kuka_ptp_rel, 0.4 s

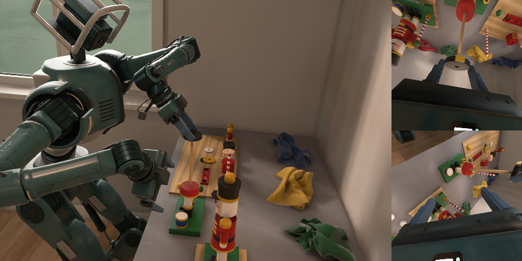R joints 132 100 -126 126 -63 66 -145, 356 -284 978, 26 63 -73, 10 73 67, 110. L joints 111 -1 -89 108 72 -97 107, 401 -86 1050, 65 0 -76, 1 100 1, 56. Torso joints 344. Base. Camera 500 -1062 1501, -8 91 -41, 99 11 5

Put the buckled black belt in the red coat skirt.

L: PTP_REL {A1 -1.83, A2 -0.33, A3 -2.06, A4 0.87, A5 -2.19, A6 0.85, A7 1.60}
L: GRIP(48.0)
